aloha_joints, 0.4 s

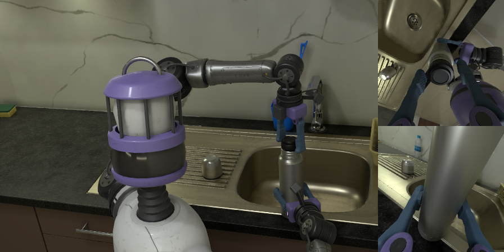R joints 39 -1 -50 84 -111 30 -37, 517 206 936, 29 95 -9, 96 -29 0, 65. L joints 126 33 -110 84 -60 94 51, 517 202 1105, 0 0 -100, 8 -100 0, 64. Torso joints 179. Camera -244 -883 1900, 35 81 -48, 89 -45 -11
[2.204, 0.571, -1.926, 1.464, -1.050, 1.642, 0.896, 0.64, 0.681, -0.021, -0.880, 1.460, -1.937, 0.530, -0.641, 0.65, 0.179]

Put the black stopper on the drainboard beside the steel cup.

[2.122, 0.590, -1.799, 1.463, -1.128, 1.710, -0.030, 0.64, 0.681, -0.020, -0.880, 1.460, -1.937, 0.530, -0.641, 0.55, 0.180]
